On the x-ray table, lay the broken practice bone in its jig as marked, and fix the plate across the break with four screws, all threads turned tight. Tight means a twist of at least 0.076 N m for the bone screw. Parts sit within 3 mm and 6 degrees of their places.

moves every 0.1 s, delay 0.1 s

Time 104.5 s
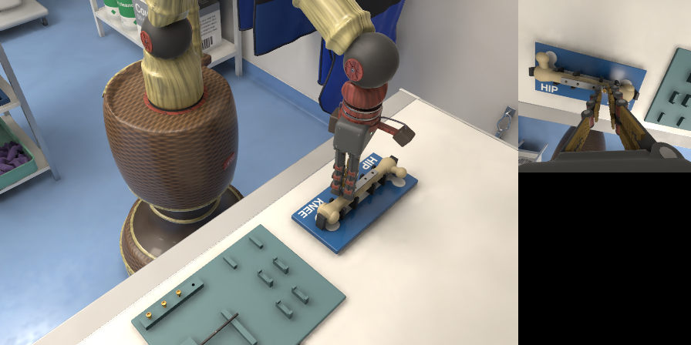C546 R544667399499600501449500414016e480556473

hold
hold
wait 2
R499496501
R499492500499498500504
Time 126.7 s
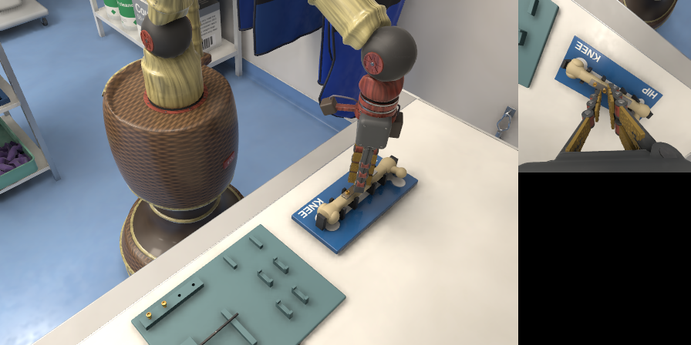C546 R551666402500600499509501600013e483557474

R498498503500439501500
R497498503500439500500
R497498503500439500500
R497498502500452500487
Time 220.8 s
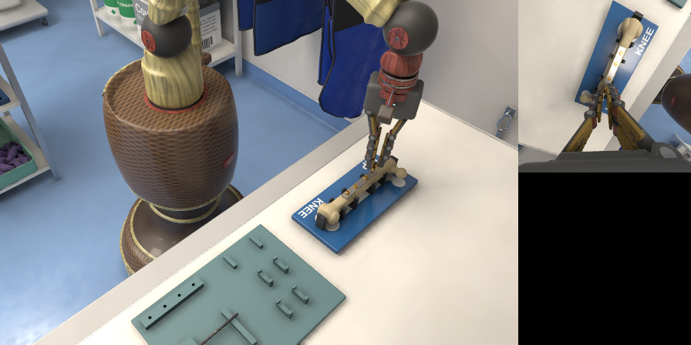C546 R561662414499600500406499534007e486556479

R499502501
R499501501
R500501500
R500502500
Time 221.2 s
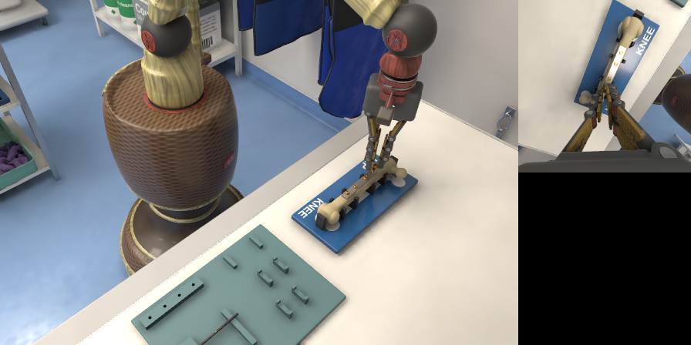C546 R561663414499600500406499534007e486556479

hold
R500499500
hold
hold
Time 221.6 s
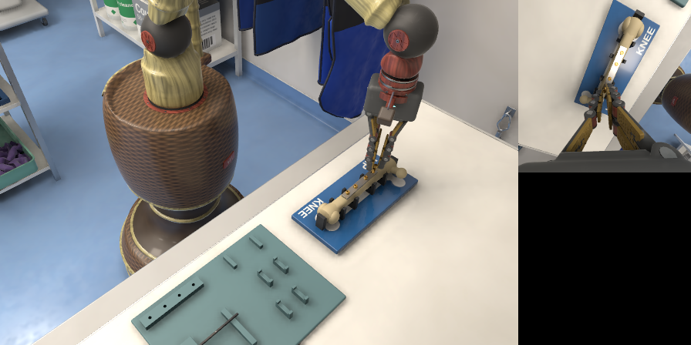C546 R561663414499600500406499534007e487557479

hold
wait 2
R499498501
R499497501
R500496500
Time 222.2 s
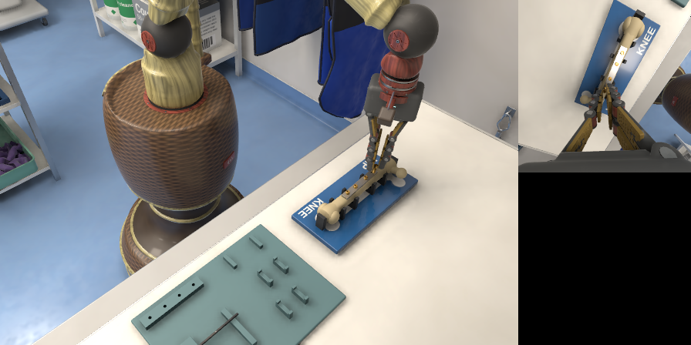C546 R561663414499600500406499534007e486556479

R500495500
R499495501
R499496501
hold
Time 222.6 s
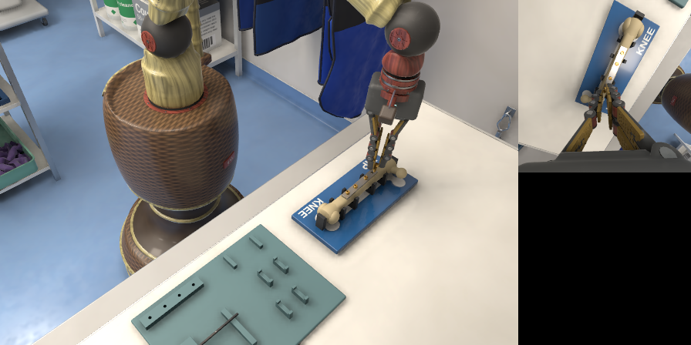C546 R561661414499600500406499534007e486556479

hold
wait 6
R498498501
hold
R497499501
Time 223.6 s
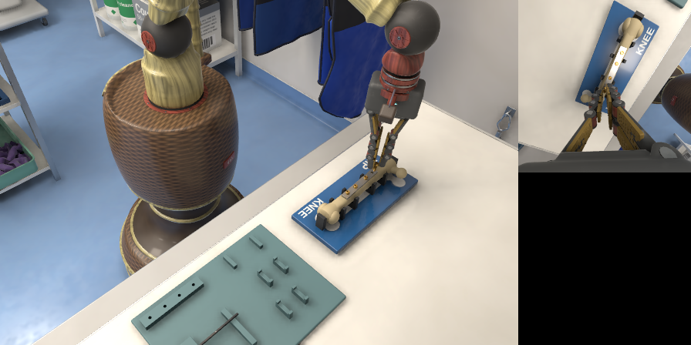C546 R561661414499600500406499534007e486556479

hold
R498500500
R498500500
R498500501
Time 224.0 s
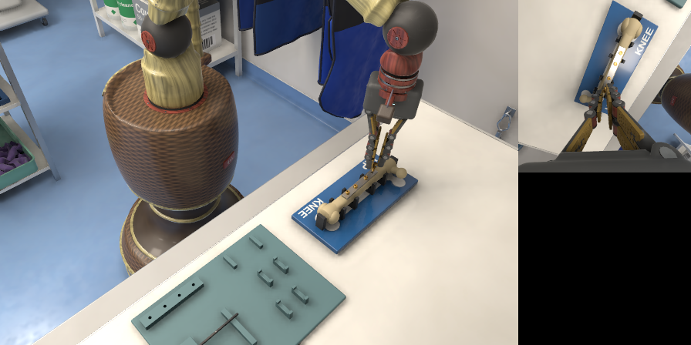C546 R560662414499600500406499534007e486556479

R499499501
hold
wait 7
R499499501
R499500501
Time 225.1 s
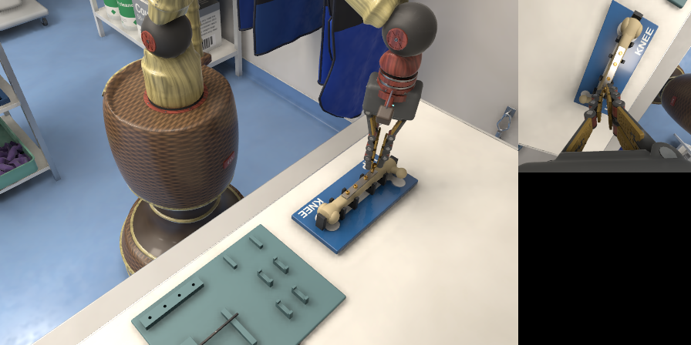C546 R560662414499600500406499534007e486556479

hold
R499500500
R499501500
R499501501
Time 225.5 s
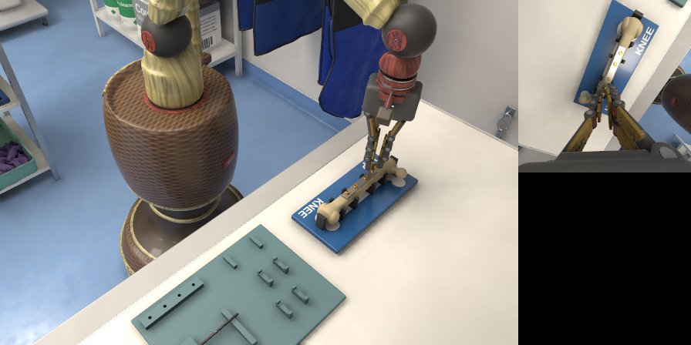C546 R560663414499600500406499534007e486556479

R499500501
R499499501499500499500
R500499500499500498500
R500498500498500497500
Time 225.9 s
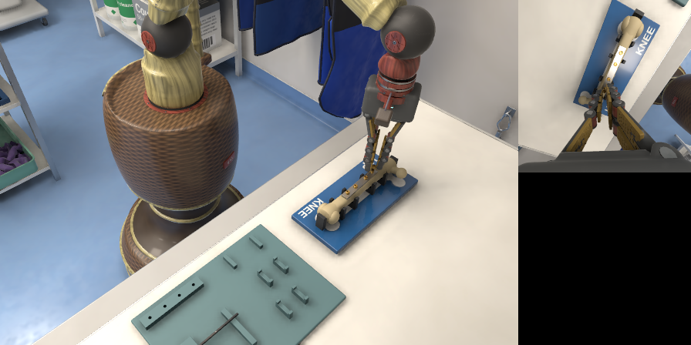C546 R560663414500600499406501534007e485556479

R499498501498500497500
R499498501498500497500
R500499500
R500499500
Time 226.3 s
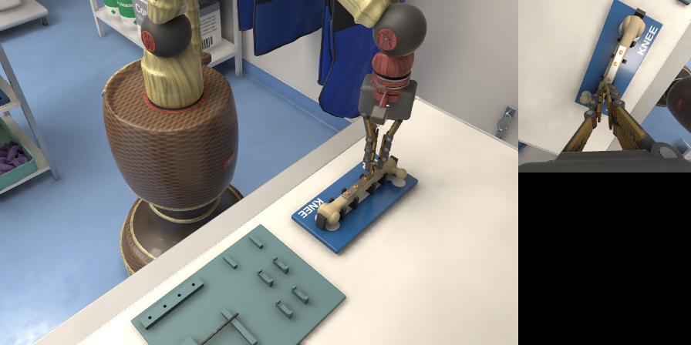C546 R560663414504600497406505534007e484555481

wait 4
R500499500
hold
R500500500
hold
R500501500
R500502500
R500503500
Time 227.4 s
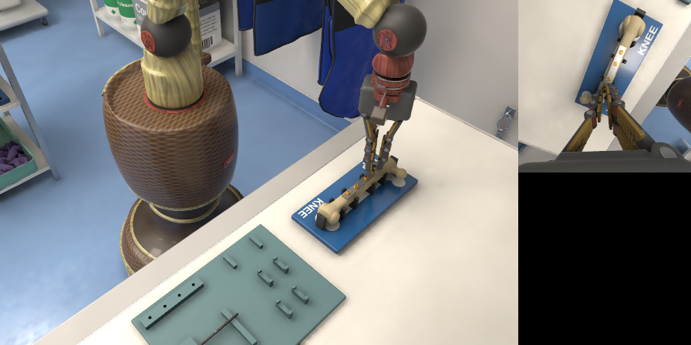C546 R560664414504600497406504534007e484555480

R500504500
R500499500
hold
hold
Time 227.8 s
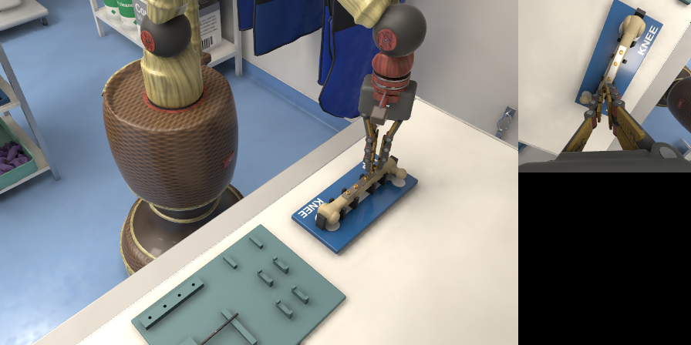C546 R560664414503600497406504534007e484555480

hold
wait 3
R500499500500501500500
R501499499500507499500
R501500499500515499500
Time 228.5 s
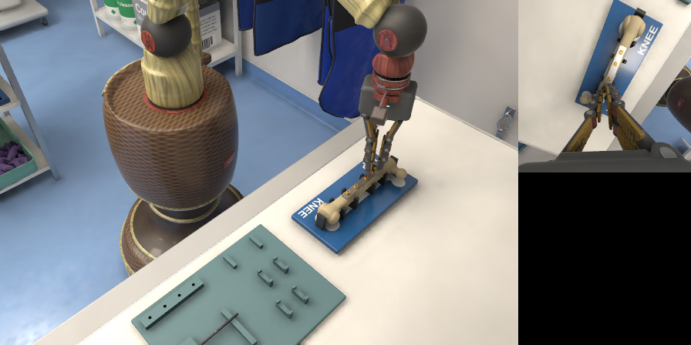C546 R561664414503600497407504536007e484555480

R501500499500519499500
R501500500500517500500
R500500500500503500500
R500500500499489499500
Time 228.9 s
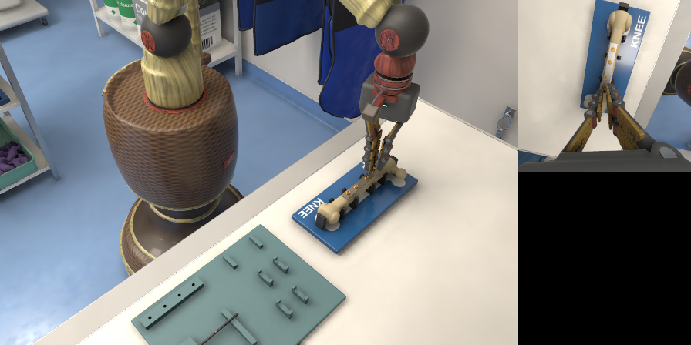C546 R561664414502600497417504556007e485555480

R499499500499482499500
R499499500500481499500
R499499500500481500500
R499500500500481500500
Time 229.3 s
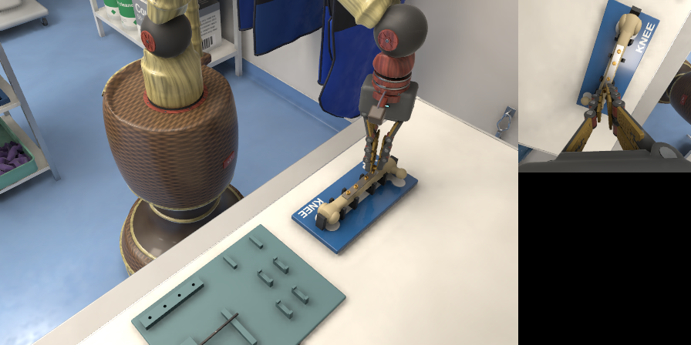C546 R560664414504600498406504534007e484555480

R499500500499480499500
R499499500499483499500
R500499500500496499500
R501499500500510500500
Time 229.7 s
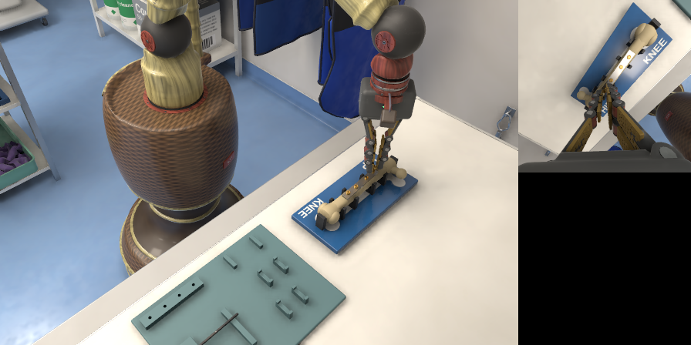C546 R560664414504600499401504510007e484555480

R501499500500518500500
R501499500499518499500
R501499500499511499500
hold
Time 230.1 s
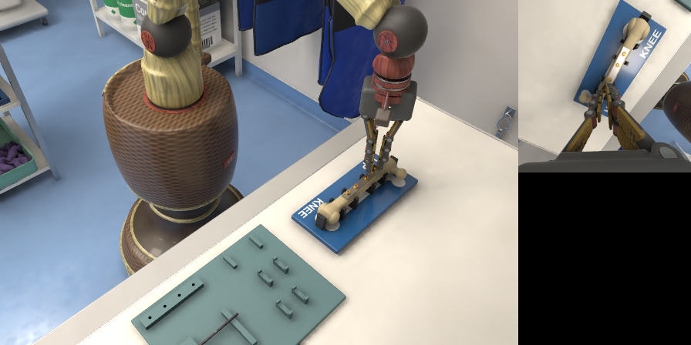C546 R560664414504600497405504532007e484555480

hold
hold
R500500500
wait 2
R500501500
hold
R500502500
R500503500
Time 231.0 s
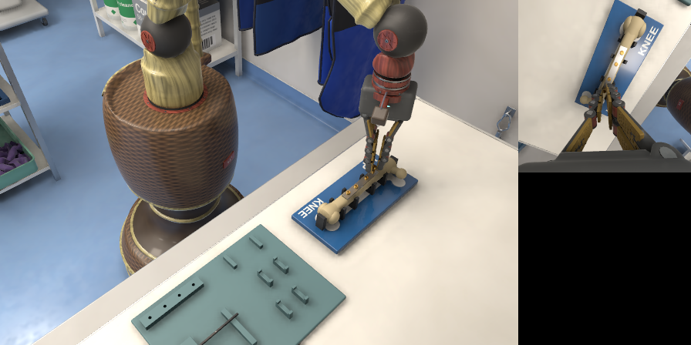C546 R561664414504600497406504534007e484555480

R500504500
R500505500
R500506500
R499499500
hold
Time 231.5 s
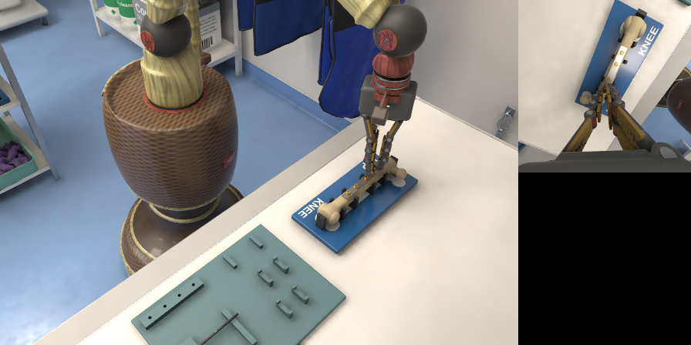C546 R561664414504600497406504534007e484555480

hold
hold
hold
hold
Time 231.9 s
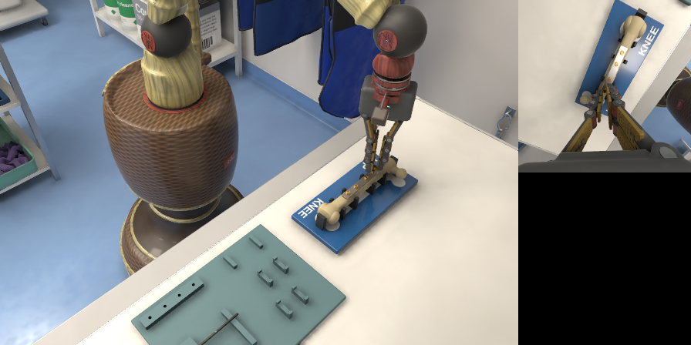C546 R561664414504600497406505533007e484555480

R499498501
R499497501
R499494501
R498491501
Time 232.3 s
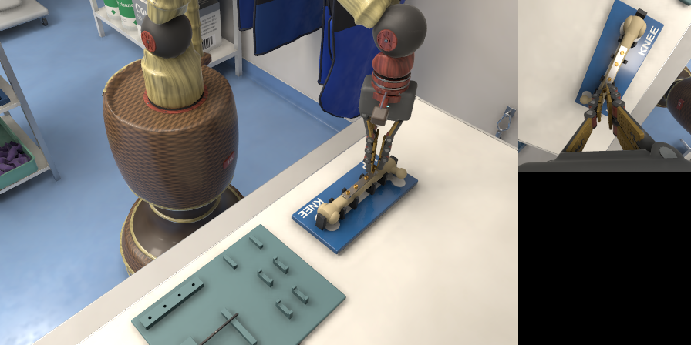C546 R561664414504600497406505533007e484555481

R496487499500501499500
R492484496498502498500
R482482488495504495500
R470482480492507492500
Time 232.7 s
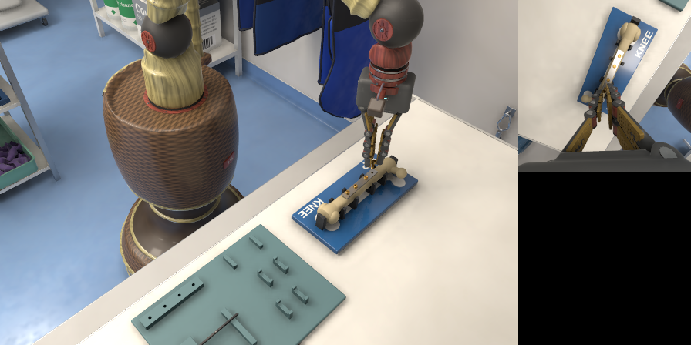C546 R557658412507600493407509536007e479552483

R458485470489509489500
R451490464487511488500
R447495462488512490500
R447497462490513493500
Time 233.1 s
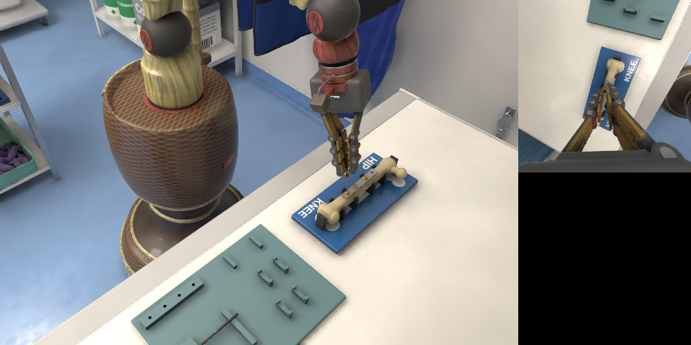C546 R538653398521595476417531546007e463546491

R447499462494513497500
R446501462497513500500
R445503462499513501500
R445505462500513501500
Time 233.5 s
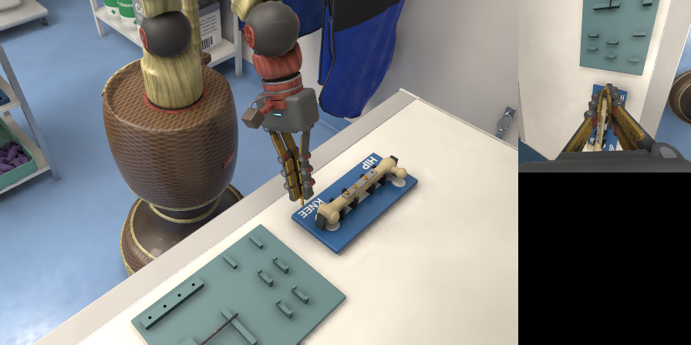C546 R515654382519592467428536559007e457546489

R445506462503513502500
R445508463507513504500
R446511464513512506500
R448514465517511507500
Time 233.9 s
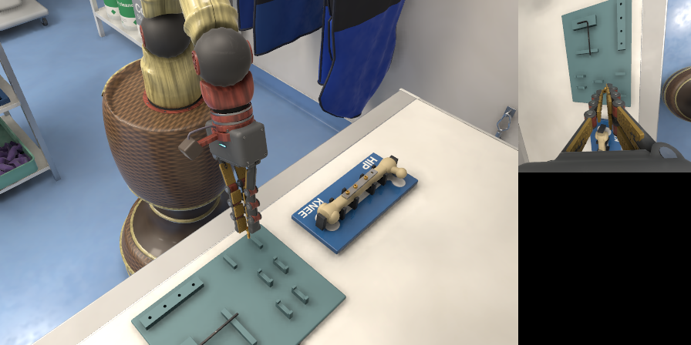C546 R492658366510596474438526574007e455550476

R454518469518510507500
R462522475517509506500
R474520485512506504500
R485516493507503502500
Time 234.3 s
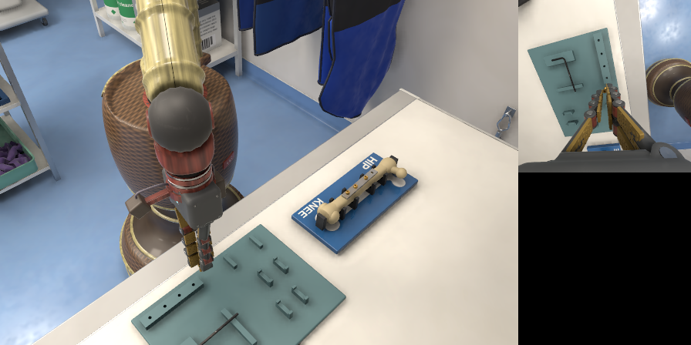C546 R476667355501600498447502585007e455560454

R494509499503501501500
R498504500
R499501500
hold
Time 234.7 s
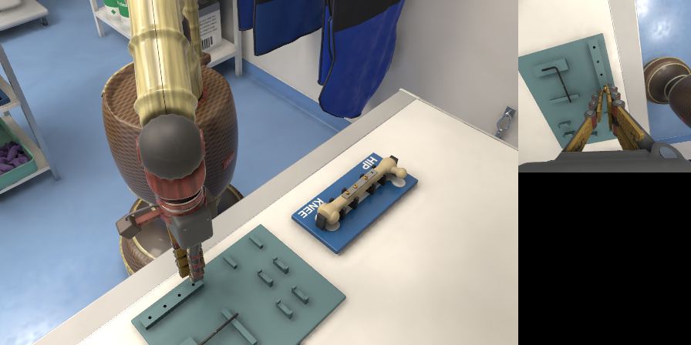C546 R474670354500600501448499585007e455563451

hold
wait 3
R501498502
hold
hold
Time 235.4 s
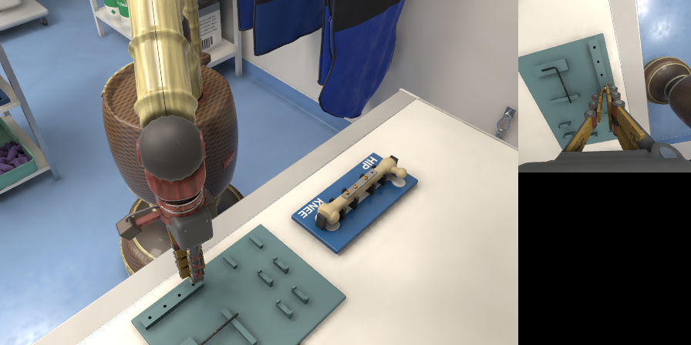C546 R475670354500600501448499585007e455563451

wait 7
R500498502499500500500
R500499502498500500500
R499500502497500499500
R499501503496500499500
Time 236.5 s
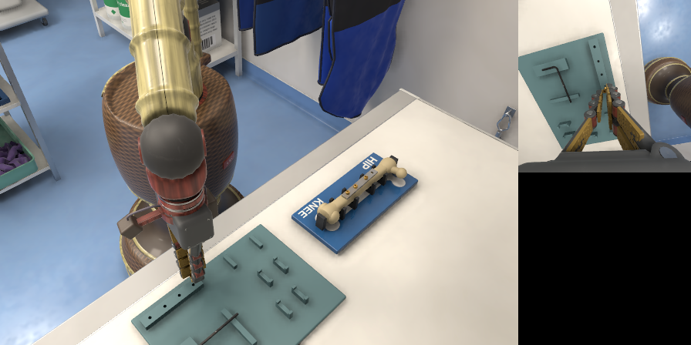C546 R475670354500600499448501585007e455562452

R499501503495500499500
R499501502495500499500
R499502502497500499500
R499502501498500499500
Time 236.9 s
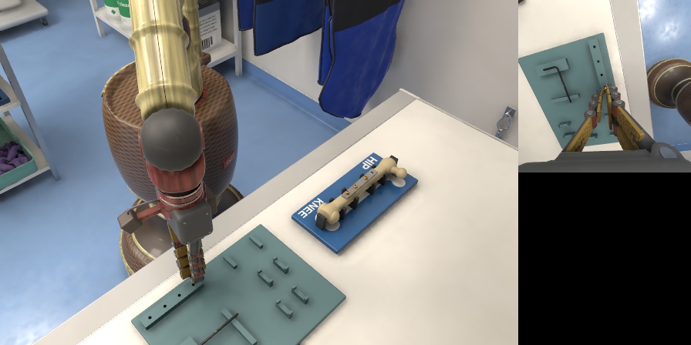C546 R474672355502600492448507585007e454560455

R500503501
R500503502
R500502502
R499502501
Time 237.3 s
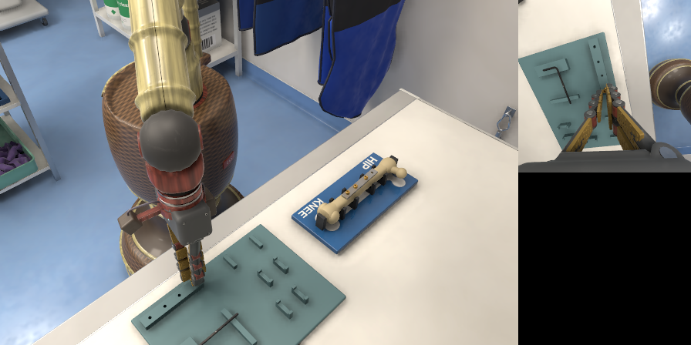C546 R475673355502600491448508585007e454560455

hold
R500500501
hold
hold
